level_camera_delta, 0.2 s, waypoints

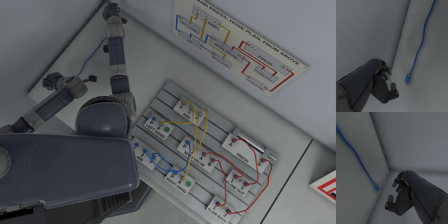R -216 1193 690, 40 74 53, -79 0 61, 13, tips 17 27 106, 18 67 108, 6 43 74, -10 40 66, -21 39 60. L -480 1196 340, -44 85 -30, 57 0 -83, 13, tips 17 -27 106, 17 -67 108, 6 -43 74, -10 -40 66, -21 -39 59. Base. Camera 1237, 0 98 20, 100 0 0

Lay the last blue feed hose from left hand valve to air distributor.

R502506502500500500501t500500500i500501500m500500500r500501500l501500499 L501505498500500500501t500500500i500500500m500499499r500500500l500500500 B500500500
